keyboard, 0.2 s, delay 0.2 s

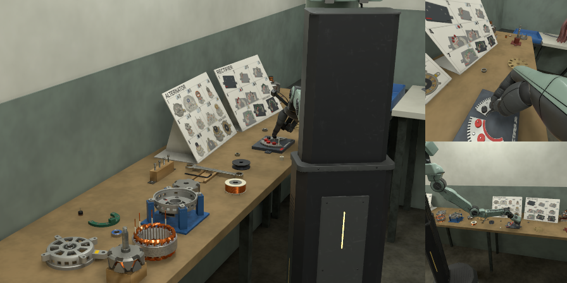R 270 838 2623, -47 87 13, 41 8 91, 0, tips 20 48 149, 23 63 150, 8 52 86, -13 48 76. Base. Camera 884, 0 32 95, 100 0 0

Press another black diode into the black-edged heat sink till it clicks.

> d1 f2 w1 middle 0 0 -1 ring 0 1 -2
